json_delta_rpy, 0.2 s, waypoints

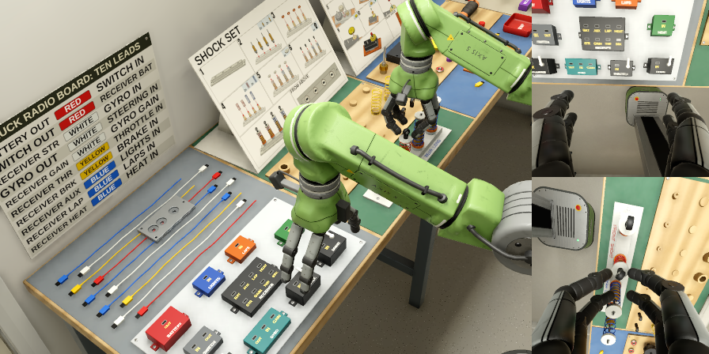R 525 -98 111, 0 0 -100, 98 19 0, 21, tips 19 -18 146, 18 18 146, -18 16 146, -18 -16 146. L 472 311 152, 0 0 -100, 0 -100 0, 126, tips 18 74 147, 18 -74 147, -18 -74 147, -18 74 147. Base. Camera 117 815 910, 49 -54 -69, -79 -61 -8

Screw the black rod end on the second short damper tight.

{"right": {"position": {"x": 8.1, "y": 4.3, "z": 0.1}, "rotation": {"roll": 0.0, "pitch": 0.1, "yaw": 30.7}, "grip": 0.17, "thumb": {"thumb_x": 0.0, "thumb_y": -0.7, "thumb_z": -0.1}, "index": {"index_x": 0.0, "index_y": 1.1, "index_z": 0.0}, "middle": {"middle_x": 0.0, "middle_y": 2.3, "middle_z": 0.5}, "ring": {"ring_x": 0.0, "ring_y": -1.5, "ring_z": 0.1}}, "left": {"position": {"x": -0.1, "y": 0.1, "z": 0.0}}, "base": {"forward": 0.0, "left": 0.1, "turn_left": 0.0}}
